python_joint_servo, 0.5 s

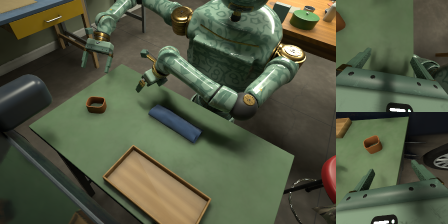R joints 86 105 -77 119 -89 38 -22, 500 -451 917, 72 28 -64, 36 -93 0, 102. L joints 99 -4 -77 89 -118 88 -36, 426 -195 917, -9 -49 -87, -98 20 -1, 110. Torso joints 188. Base. Camera 935 216 1505, -56 -33 -76, -58 81 7
right.servo_j([1.498, 1.835, -1.344, 2.080, -1.546, 0.656, -0.386])
right.gripper.move(0.102)
left.servo_j([1.722, -0.074, -1.341, 1.549, -2.063, 1.531, -0.628])
left.gripper.move(0.110)
torso.move(0.188)
base.move(0.000, 0.000, 0.000)

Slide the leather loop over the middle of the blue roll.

right.servo_j([1.499, 1.838, -1.345, 2.081, -1.542, 0.655, -0.390])
left.servo_j([1.723, -0.076, -1.341, 1.551, -2.064, 1.532, -0.624])
base.move(0.033, 0.020, 0.168)
